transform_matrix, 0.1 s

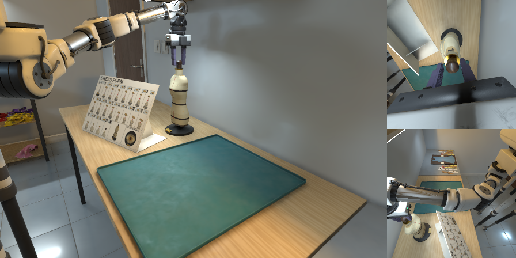R 832 275 345, 0 0 -100, 100 9 0, 40. Base. Camera 265 -651 447, 54 76 -37, 82 -57 2
matrix: -0.087 0.996 0.003 0.832 0.996 0.087 0.004 0.275 0.004 0.004 -1.000 0.345; gripper: 0.040
base: 0.000 0.000 0.000

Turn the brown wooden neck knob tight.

matrix: -0.366 0.931 0.002 0.832 0.931 0.366 0.005 0.275 0.004 0.003 -1.000 0.344; gripper: 0.000
